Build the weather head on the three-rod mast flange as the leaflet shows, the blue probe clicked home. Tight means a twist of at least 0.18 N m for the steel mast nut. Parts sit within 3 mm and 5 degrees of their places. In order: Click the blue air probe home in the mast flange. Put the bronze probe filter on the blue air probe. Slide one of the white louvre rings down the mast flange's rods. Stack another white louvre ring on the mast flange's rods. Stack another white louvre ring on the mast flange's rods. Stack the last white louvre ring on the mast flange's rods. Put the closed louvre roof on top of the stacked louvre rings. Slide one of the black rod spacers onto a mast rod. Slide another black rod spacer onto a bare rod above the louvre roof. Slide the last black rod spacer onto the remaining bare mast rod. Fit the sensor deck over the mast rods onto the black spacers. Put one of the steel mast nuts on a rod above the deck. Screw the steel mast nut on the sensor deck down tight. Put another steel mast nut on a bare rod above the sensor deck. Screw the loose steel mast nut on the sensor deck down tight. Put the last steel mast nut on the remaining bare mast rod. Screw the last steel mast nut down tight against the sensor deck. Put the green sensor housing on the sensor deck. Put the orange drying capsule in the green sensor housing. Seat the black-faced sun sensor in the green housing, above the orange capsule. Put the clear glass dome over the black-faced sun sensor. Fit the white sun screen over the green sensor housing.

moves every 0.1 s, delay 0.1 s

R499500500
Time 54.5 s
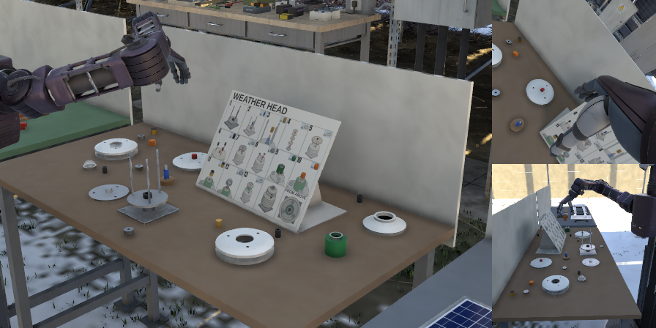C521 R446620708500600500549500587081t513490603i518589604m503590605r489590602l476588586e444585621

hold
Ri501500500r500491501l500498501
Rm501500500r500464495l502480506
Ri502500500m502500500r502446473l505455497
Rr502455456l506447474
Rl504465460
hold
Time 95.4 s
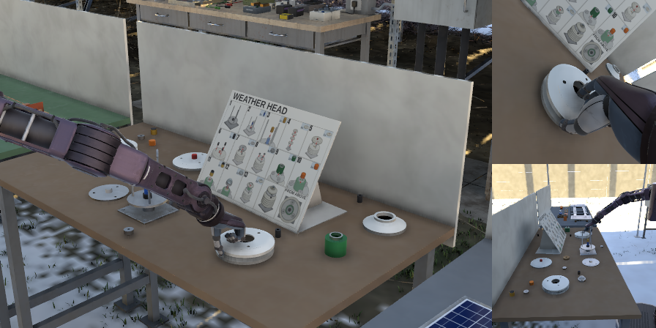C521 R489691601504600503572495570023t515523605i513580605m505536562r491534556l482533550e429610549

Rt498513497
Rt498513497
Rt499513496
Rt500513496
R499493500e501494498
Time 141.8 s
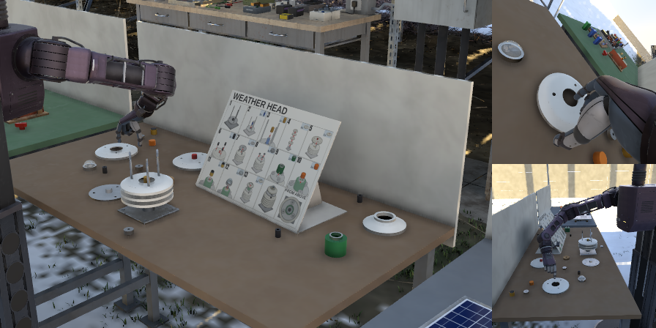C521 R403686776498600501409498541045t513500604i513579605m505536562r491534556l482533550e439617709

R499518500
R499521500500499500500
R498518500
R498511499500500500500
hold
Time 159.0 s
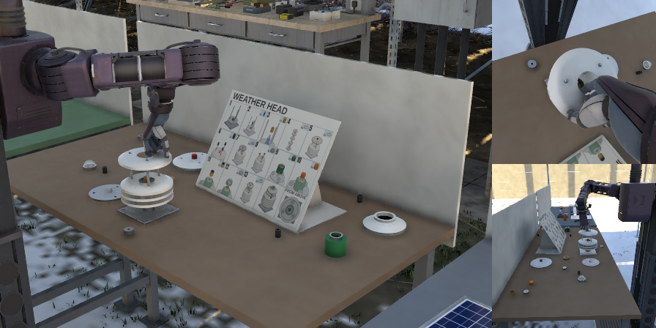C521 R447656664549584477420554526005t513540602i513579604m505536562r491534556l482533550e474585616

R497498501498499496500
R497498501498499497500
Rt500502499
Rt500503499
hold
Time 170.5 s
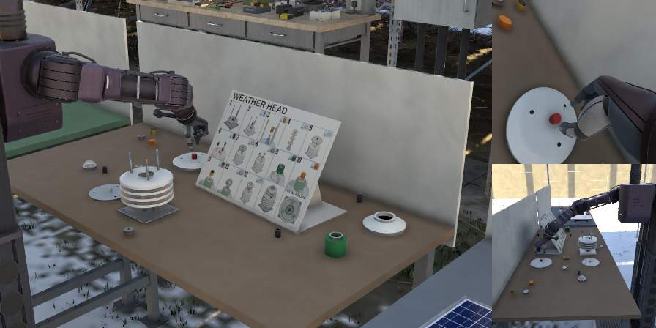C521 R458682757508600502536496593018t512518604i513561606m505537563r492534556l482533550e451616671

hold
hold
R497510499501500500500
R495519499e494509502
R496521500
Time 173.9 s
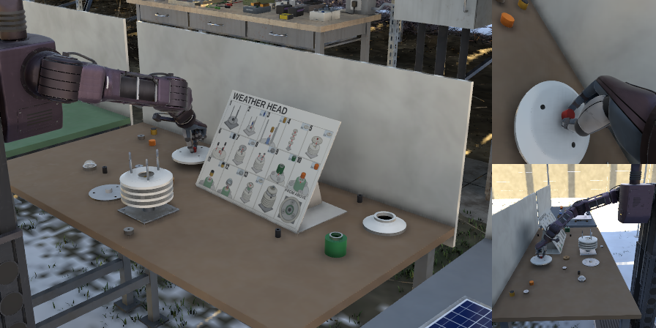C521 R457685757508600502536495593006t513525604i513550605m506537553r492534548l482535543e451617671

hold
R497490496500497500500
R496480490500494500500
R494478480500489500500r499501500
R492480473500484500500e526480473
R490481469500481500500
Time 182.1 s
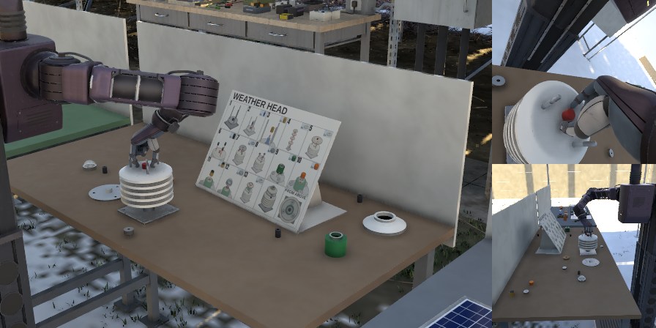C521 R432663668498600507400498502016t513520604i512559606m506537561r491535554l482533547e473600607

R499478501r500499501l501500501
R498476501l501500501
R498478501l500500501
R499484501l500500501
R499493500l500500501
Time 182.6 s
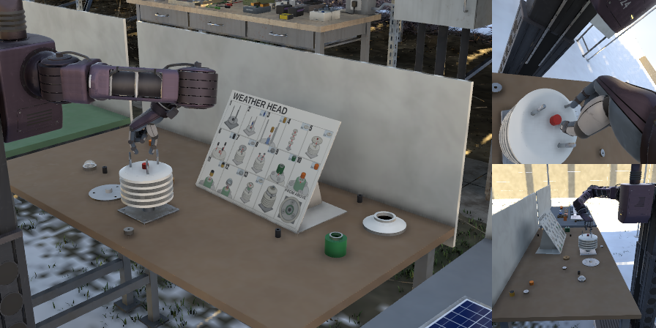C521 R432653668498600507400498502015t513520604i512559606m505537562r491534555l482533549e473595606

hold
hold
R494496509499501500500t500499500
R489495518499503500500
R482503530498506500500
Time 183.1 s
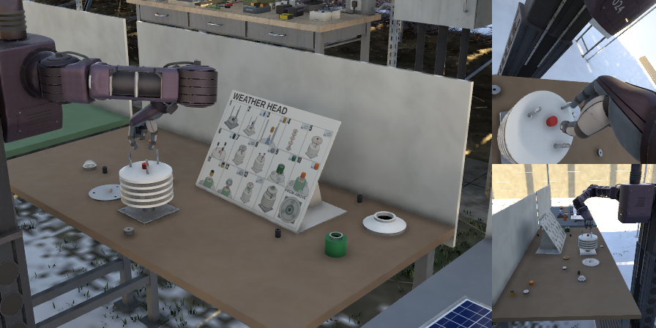C521 R432650669498600506400498502015t513520604i512559606m505537562r491534555l482533550e473594607

R476514539497508501500e503505546
R474520543497508501500e500507552
R474521543497508500500e497509550
R473521543498509500500e493509550
R473520543498509500500
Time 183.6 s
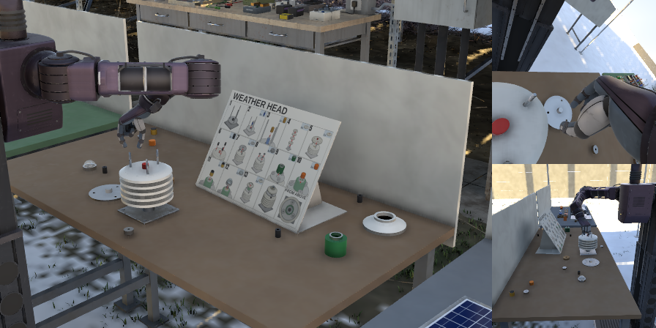C521 R420657688498600501401498515016t513519604i512559606m505537562r491534555l482533550e474597631

R474520543498509500500
R473520543498509500500
R473521543498509500500e479514544
R474521543498509500500e476513542
R474521543497508501500e473514540
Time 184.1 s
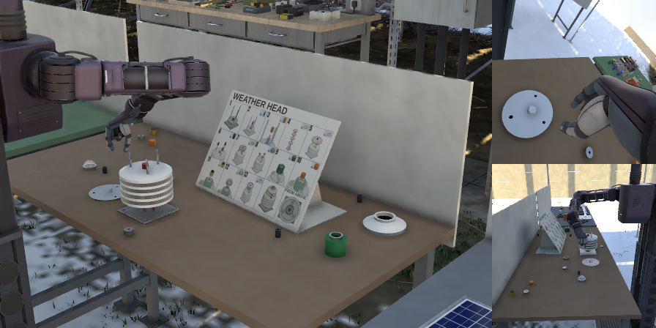C521 R406668710497600496405499531016t513519604i512559606m505537562r491534555l482533550e465603656

R474520543498508500500
R473521543498509500500
R475521541498509500500
R481521531499507500500
R487520521499504500500
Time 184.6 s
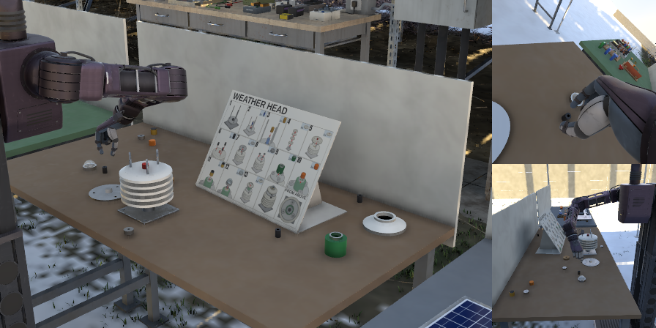C521 R394678730495600492410499544016t513519604i512559606m505537562r491534555l482533550e448612675

R494512510
R498504503501501499500
hold
hold
R499500499500500500500
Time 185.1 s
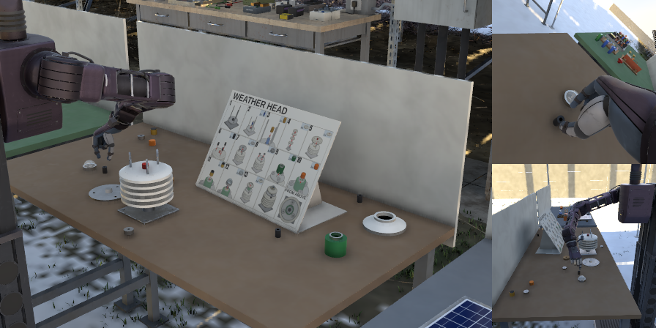C521 R389684738495599491413500549016t513519604i512559606m505537562r491534555l482533550e442617679

hold
R499501499
hold
hold
hold
R499509500
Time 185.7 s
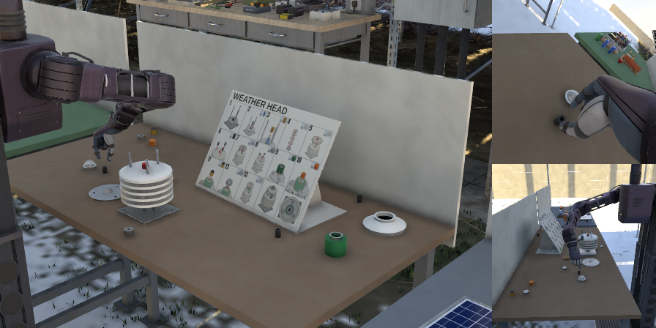C521 R389685738495599491413500549016t513519604i512559606m505537562r491534555l482533550e442617679

R499519500
R498521500
R498518500e492519496
R499510500e496513495
hold
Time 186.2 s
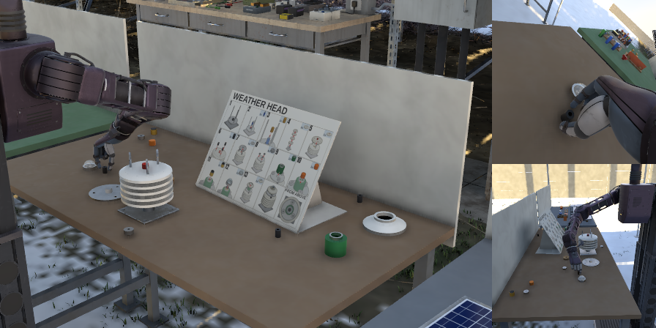C521 R389693738495599490413500549016t513519604i512559606m505537562r491534555l482533550e439624678

hold
hold
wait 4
R498500501
Re498504499
hold
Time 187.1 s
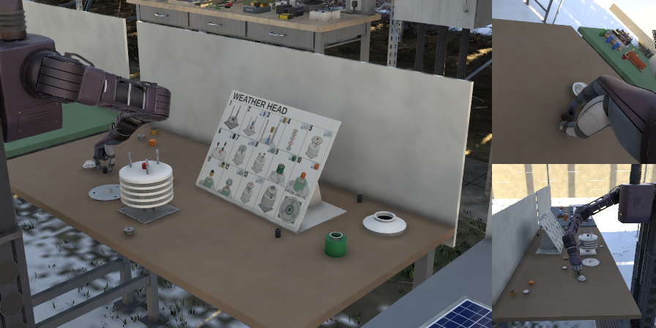C521 R389693738495599491413500549016t513519604i512559606m505537562r491534555l482533550e439625678

hold
hold
Rt500505500i500493500
hold
Rt500505500i501493500
Rt500504500i501493500
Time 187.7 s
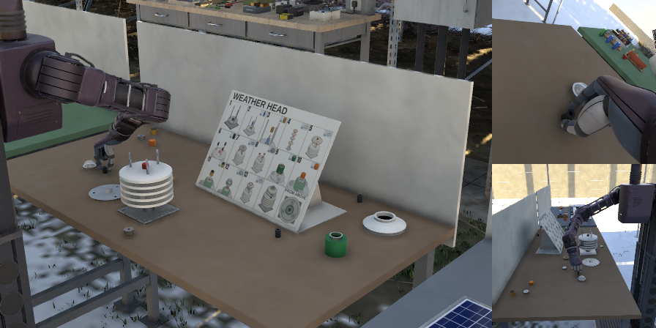C521 R389693738495599491413500549010t513523604i513554606m505537562r491534555l482533550e438626677

Rt500504500i501493500
Rt500504500i501493500
Rt500502499i500495498
Rt500507498i501492497m500500498r500500499l501500499
R499499500t501508497i501492496m501500497r500500497l501500498
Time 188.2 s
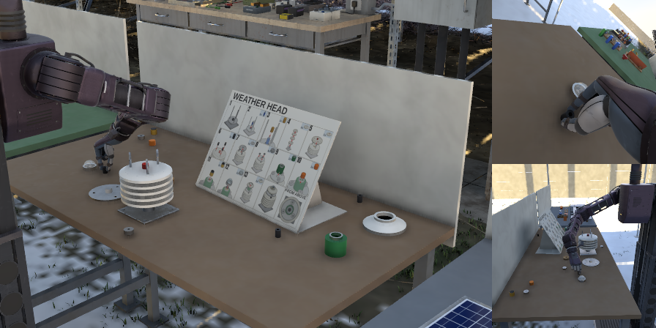C521 R389693738495599491413500549006t513524605i513548606m505537562r491534555l482533550e438626677

R499494500t501511497i501492497
R499488499m500500497l500500498
R499486499t501509498m500500497r500500498l500500498
R499486500r500500498
R499491500
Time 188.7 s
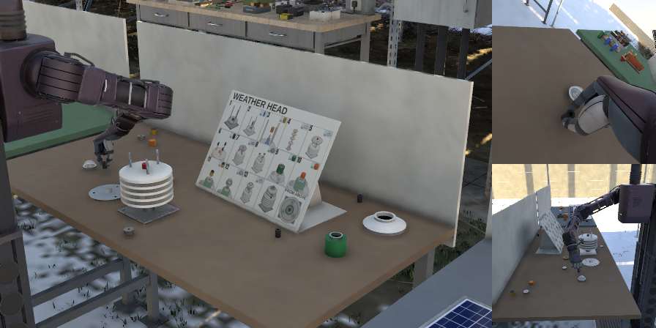C521 R389689738495599491413500549004t512526604i513548606m505537558r491533552l482533547e440624677

Ri502491497m500500497r500500498l500501498
hold
hold
R505495493
R511490485t503509498r500501499
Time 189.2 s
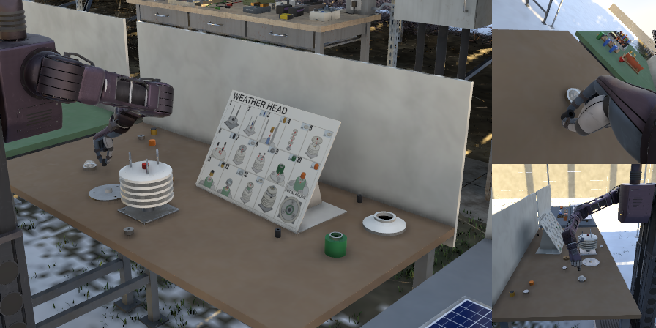C521 R389687738495599491413500549004t512526604i514548606m505537555r492533550l482534544e441622677

R519484476
R524480468
R527477464e536480468
R528476463e533479466
R529475462e531480461
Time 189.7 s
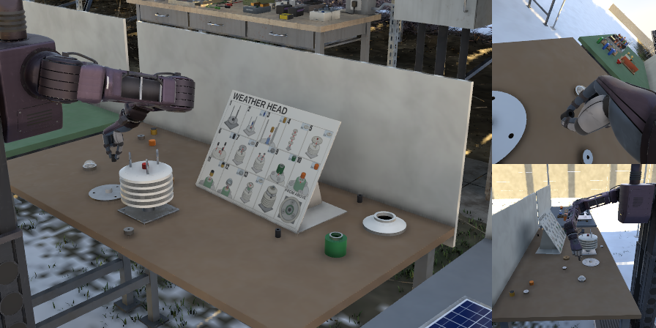C521 R401677723495600492413500549004t513526604i514548606m505537555r492534549l482534544e456616666

R529476461e527482459
R529476462e524482457
R529475462e520483456
R529475462e517484453
R528475462e513484453
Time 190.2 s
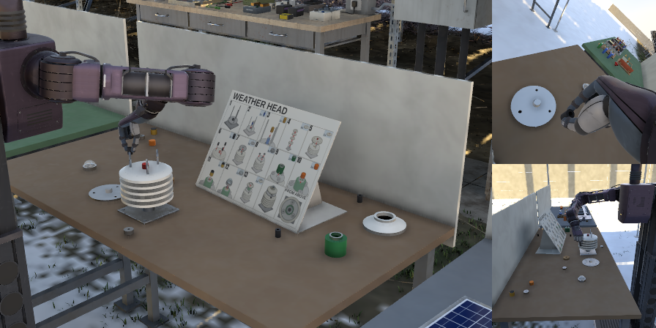C521 R417664703495600492413500549004t513526604i514548606m505537555r492534549l482534544e470606644

R528476463e509487453
R529475462e505487453
R530475462e502486452
R528477464
R523486470499500501500
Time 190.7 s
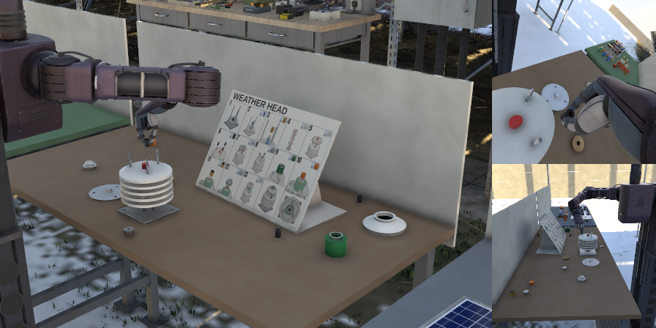C521 R433651683495600491413500549004t513526604i514548606m505537555r492534549l482534544e474598618

R516496479
R508501489
hold
hold
hold
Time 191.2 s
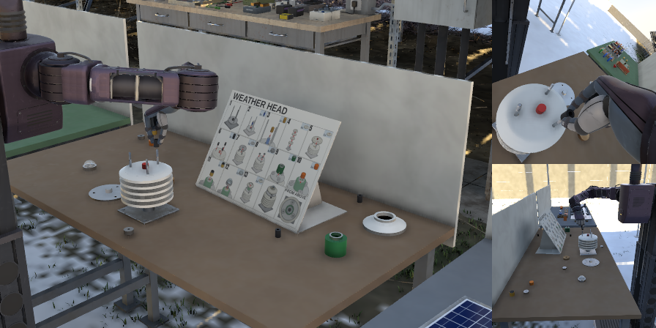C521 R439649676494599491413499549004t513526604i514548606m505537555r492534549l482534544e473597607

R500502501500500499500
R500505501
R499508501501500499500
R499509500
R499506500
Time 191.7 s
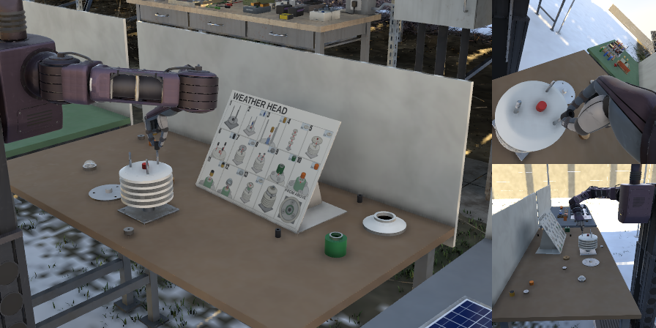C521 R440652676495600492413500549004t513526604i514548606m505537555r492534549l482534544e473598607

hold
hold
hold
R498505500
R498510500
R498514500
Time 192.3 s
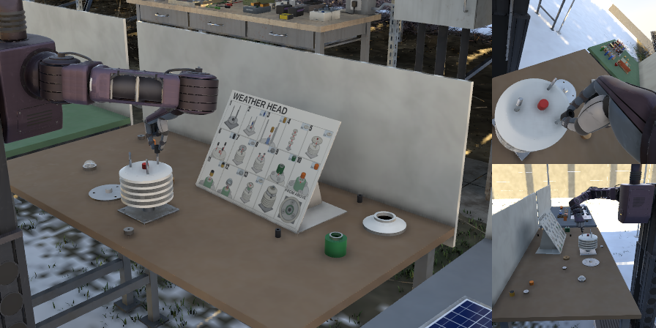C521 R440654676495600492413500549004t513526604i514548606m505537555r492534549l482534544e473599607

R499516500
R499516501
R499513501
R499507500t503509498i500492498r500501499
hold
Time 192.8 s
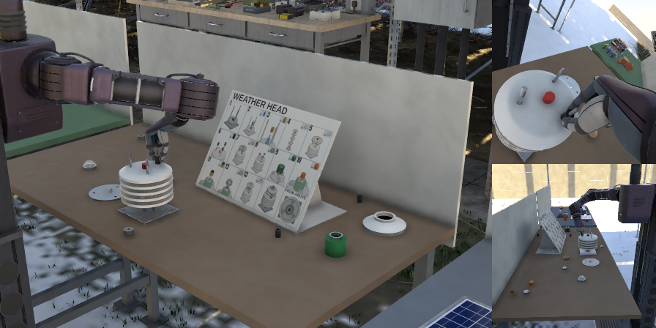C521 R440662676495600492413500549004t513526605i514548606m505537555r492534549l482534544e473602608

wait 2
Rt501507498i501493498
Rt500502499i500498499
Rt500499500i500501500
Rt500497500i500503500
Rt500495500i499505500
Rt499492500i499511499m500500502r500499503l500500501
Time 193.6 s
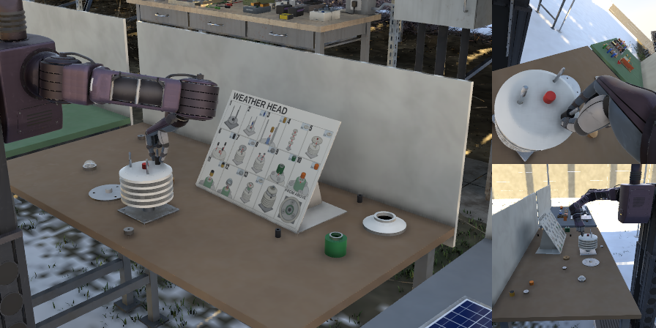C521 R440662676495600492413500549006t514524605i513550606m505537555r492535548l482534544e473602608

Rt499495500i499508499r500499504
Rt499500500i500505499m500500506r500499503l500499505
Ri501500500
Ri500499500m500500504r500500502
Rm500500503
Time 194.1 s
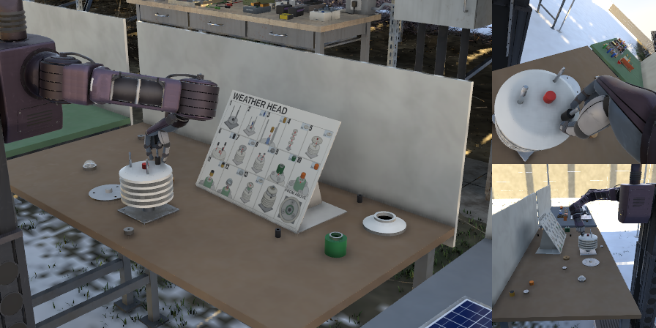C521 R440662676495600492413500549016t513519605i512559605m505537558r492534552l482533547e473602608

R499499501l501500501
R499497501r500500502
R499490500e500494499
R498483500r500500502e501488498
R498476500e500489497
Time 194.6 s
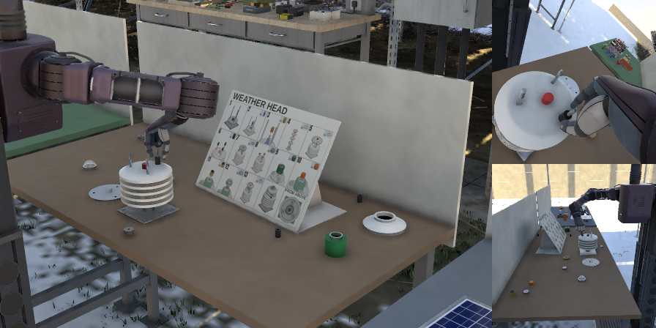C521 R440659676495600492413500549014t513521605i512558605m506537562r492534555l482533550e473601608

R499474500e500489496
R499483500e500492497
Re500498499
hold
hold
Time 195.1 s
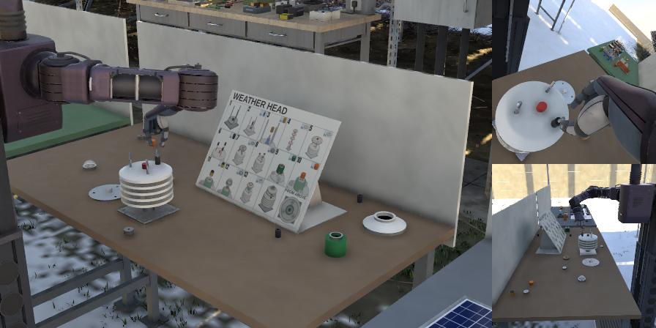C521 R440651676495600492413500549014t513521605i512558605m506537562r492534555l482533550e473597607

hold
R498491501
R499483501
R499482500
R499485500
R499491500
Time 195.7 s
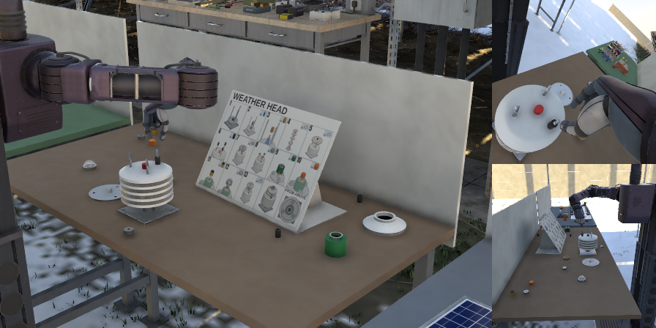C521 R440646676495600492413500549014t513521605i512558605m506537562r492534555l482533550e473595606

R499497500
hold
hold
B500498500
B501493502
B501486505
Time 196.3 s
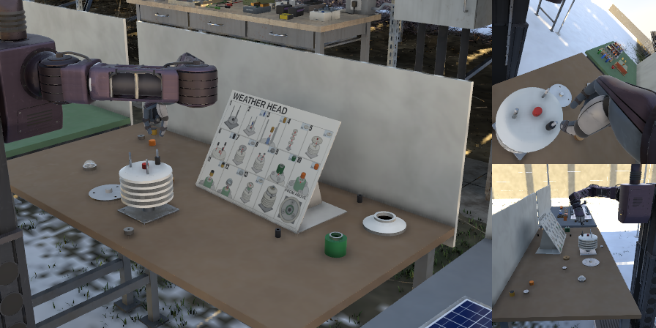C521 R440644676495600492413500549014t513521605i512558605m506537562r492534555l482533550e474594606

B502478508
B502470511
B503463513
B503458515
B504453517
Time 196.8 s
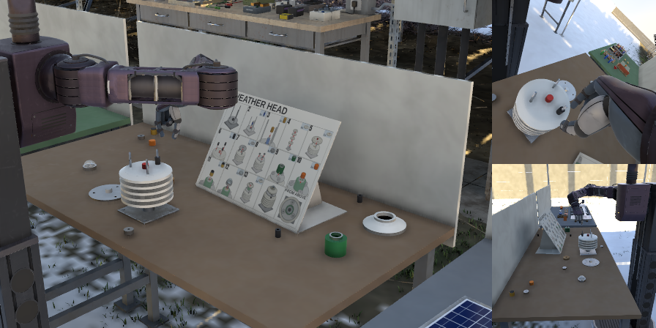C521 R450644669496600491411500545014t513521605i512558605m506537562r492534555l482533550e485594601

B504449518
B505445520
B505443520
B505440521
B505439522
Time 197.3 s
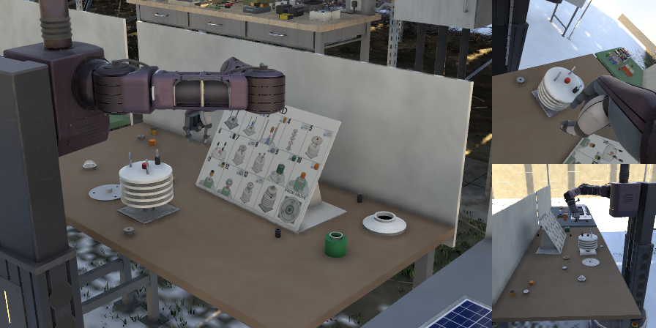C521 R471644658496600491408500539014t513521605i512558605m506537562r492534555l482533550e509594593

B505440522
B505441521
B505444520
B505446519
B504450518
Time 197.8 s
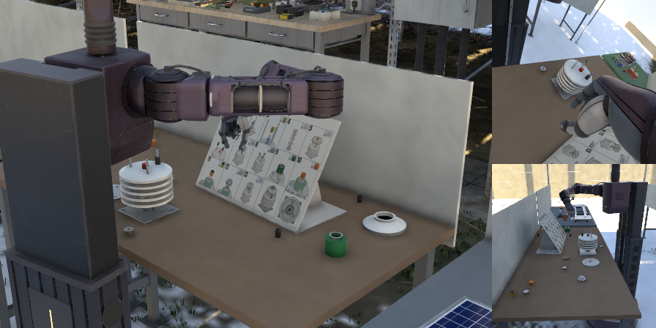C521 R494644647497600491405500531014t513521605i512558605m506537562r492534555l482533550e538594586

B504456516
B503462514
B503468511
B502474509
B501482507
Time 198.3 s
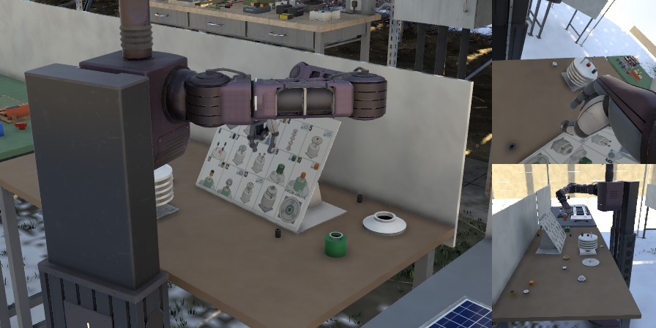C521 R511644641497600491403500526014t513521605i512558605m506537562r492534555l482533550e559594582

B501489504
hold
hold
hold
hold
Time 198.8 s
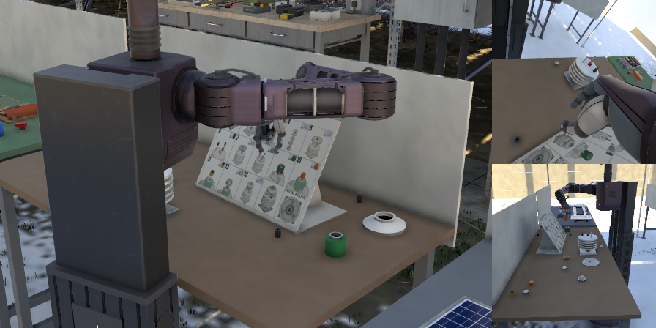C521 R513644641498600491403500525014t513521605i512558605m506537562r492534555l482533550e564594582

hold
hold
hold
hold
R500511497t499499500i500501500
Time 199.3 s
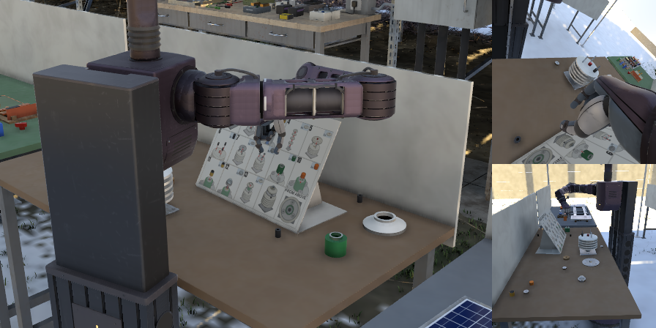C521 R514644640498600491403500525014t513521605i512558605m506537562r492534555l482533550e564594581

R502523493
R504534490t500499500
R504540488
R504544487
R505545487
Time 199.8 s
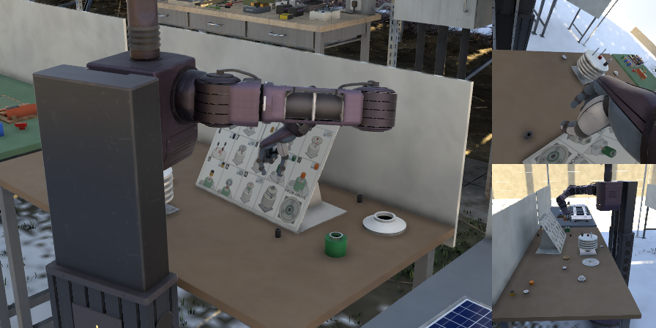C521 R516659636497600491403500525015t513520605i512559605m506537562r492534555l482533550e564600578

R505545487499499500500e499512496
R505543488
R503537491
R501529493
R500516497
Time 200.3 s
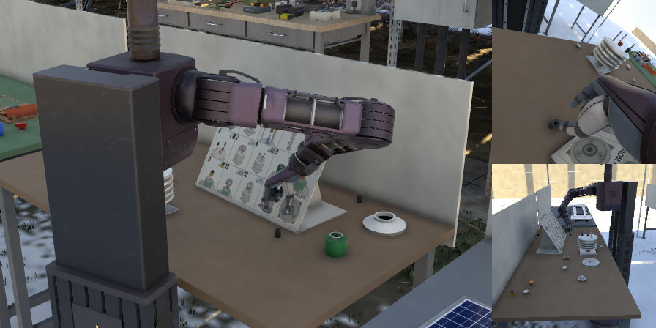C521 R519682630497599490403500524015t513520605i512559605m506537562r492534555l482533550e563608577

hold
hold
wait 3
R498500501
hold
hold
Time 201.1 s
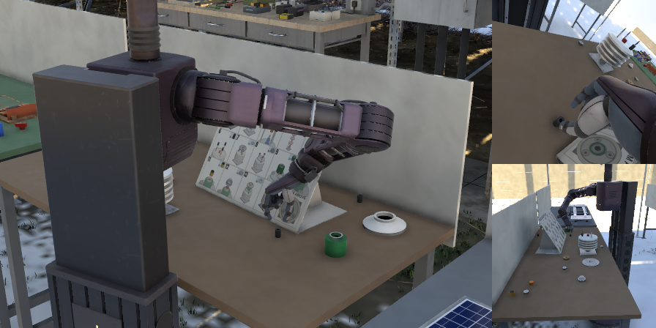C521 R519684630497599490403500524015t513520605i512559605m506537562r492534555l482533550e563609577

R499499500
hold
R499501500
R500510500
R501518499
R501521499
R500518500
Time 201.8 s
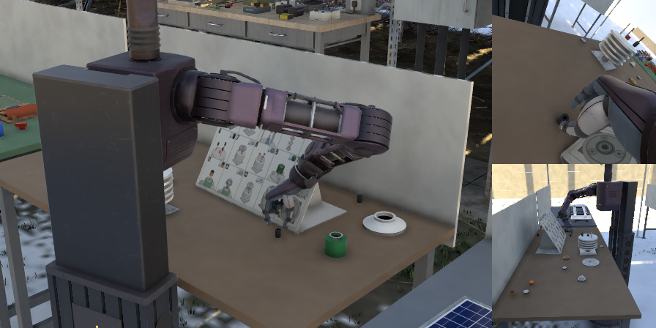C521 R519689629497599490403500524015t513520605i512559605m506537562r492534555l482533550e562611578

R499510500
hold
hold
hold
R498500501
hold
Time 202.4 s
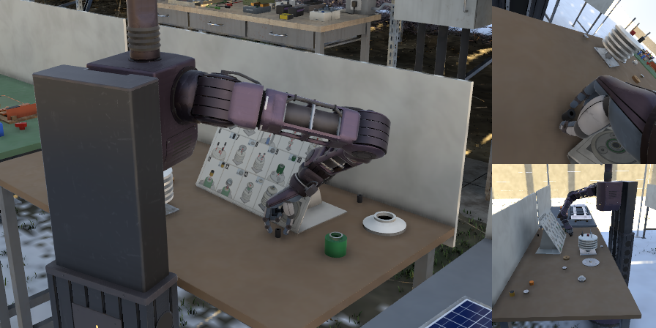C521 R519693629497599490403500524015t513520605i512559605m506537562r492534555l482533550e562614579

hold
hold
Rt500506500i500495500
hold
Ri500495500
Rt500505500i501494500
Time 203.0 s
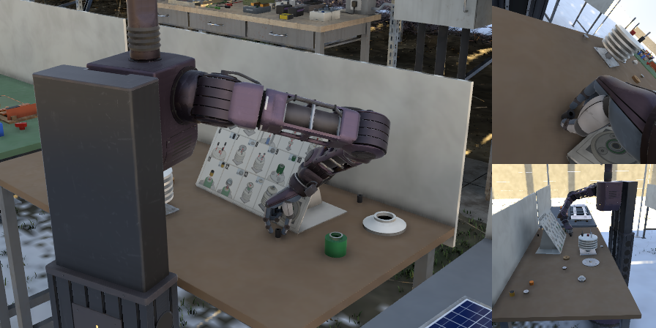C521 R519693629497599490403500524010t513523605i513556605m506537562r492534555l482533550e562614579

Rt500505500i501495500
Rt500505500i501495500
Rt500502499i500498499
Rt500506498i500494498m500500499r500500499l500500499
Rt500508497i501492497m500500497r500500497l500500498
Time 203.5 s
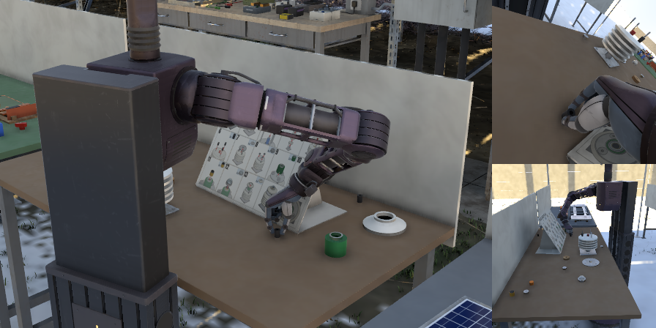C521 R519693629497599490403500524004t513528605i513552606m506537562r492534555l482533550e562614579

hold
R499496500i501492498m500500497l500500498
R499490500m500500497r500500498l501500498
R499486500t501507498r500500498
R499486500
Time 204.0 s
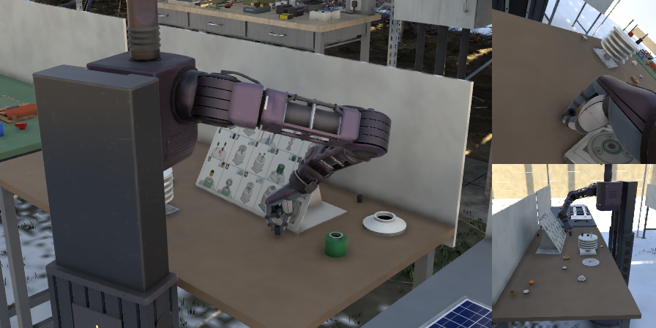C521 R519691630498599490403500524003t513529604i513551605m506537558r492534552l482533547e562613579

R498489500m500500497r500500498l500500498
hold
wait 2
Rr500501499l500501499
R498499501
R490495503500501500500
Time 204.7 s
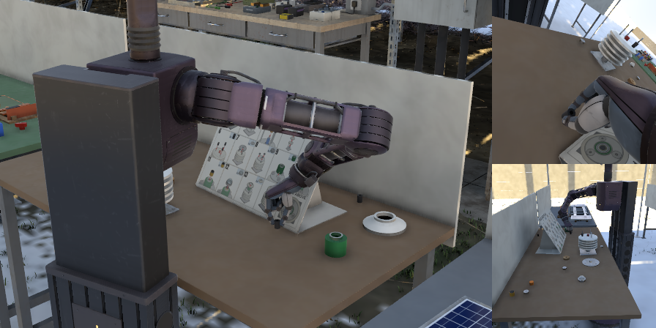C521 R519687630497599490403500524003t513528604i513551606m506537555r492534550l482533545e562611577

R480490507500502500500e501495507
R468485511500503500500r499501499e500495516
R458480515500503500500
R453477516501504500500
R451476517501505501500
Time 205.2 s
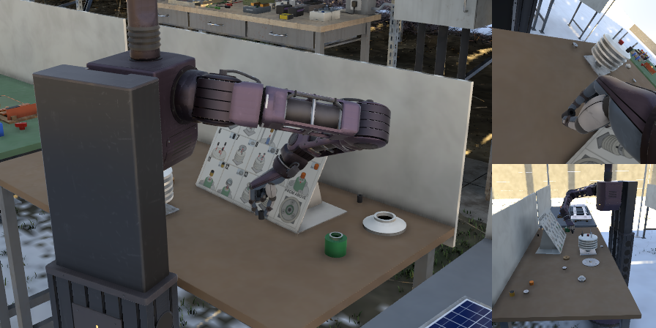C521 R507681634497599490404500528003t513528604i513551606m506537555r491535548l482534544e562610584

R450476517500505501500
R450476517500505501500
R450475517500505501500e487496543
R450476517500505501500
R450476517500505501500
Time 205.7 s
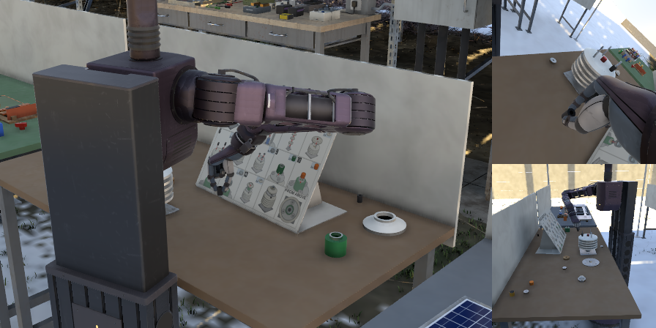C521 R483670642496600491406499535003t513528604i513551606m506537555r491535548l482534544e557609604

R449475517500505501500
R450476516500505501500
R450476517500505501500
R450476517500505501500
R452478516501504501500
